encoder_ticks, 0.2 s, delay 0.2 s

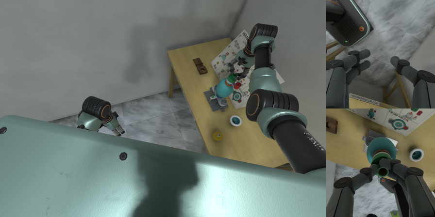R joints 51 2 44 1 -95 126, 655 -263 995, -1 -1 -100, -62 -78 1, 7, tips 0 -12 144, 12 6 145, -12 18 146. L joints -27 16 128 15 -100 -118, 271 279 918, 0 0 -100, 62 79 0, 36, tips 0 27 145, 12 -27 147, -12 -26 146. Torso joints 866. Base. Camera 113 12 1605, 41 8 -91, 20 -98 0
2626,2076,2545,2062,971,3487,7,0,-12,144,12,6,145,-12,18,146,1740,2231,3507,2213,911,704,36,0,27,145,12,-27,147,-12,-26,146,866,0,0,2048

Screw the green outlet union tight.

2626,2076,2545,2063,972,3565,0,0,14,130,12,-2,141,-12,-11,133,1740,2231,3507,2213,911,704,36,0,27,145,12,-27,147,-12,-26,146,866,0,0,2048
